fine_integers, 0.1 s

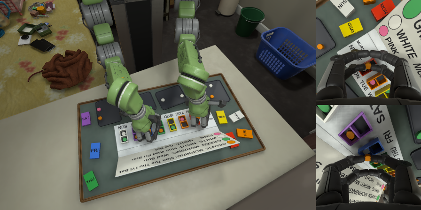R 587 -68 44, 17 29 -94, -85 53 1, 10, tips 18 -14 130, 18 13 130, -18 6 130, -18 -6 130. L 579 141 47, 17 30 -94, 85 -52 -1, 0, tips 18 8 130, 18 -5 130, -18 -13 131, -18 13 131. Base. Camera 810 -107 666, -48 12 -87, 23 97 0
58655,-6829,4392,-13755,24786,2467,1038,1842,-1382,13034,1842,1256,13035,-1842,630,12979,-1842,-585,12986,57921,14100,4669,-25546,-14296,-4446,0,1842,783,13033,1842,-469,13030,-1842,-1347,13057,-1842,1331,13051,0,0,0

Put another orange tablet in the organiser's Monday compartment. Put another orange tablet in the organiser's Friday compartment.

59273,-6958,3748,-13647,24757,2420,0,1842,-1036,12846,1842,717,12754,-1842,206,12751,-1842,-113,12711,58682,13330,3882,-25730,-14178,-4514,58,1842,683,12933,1842,-115,12847,-1842,-1037,12893,-1842,1021,12886,8,0,-1
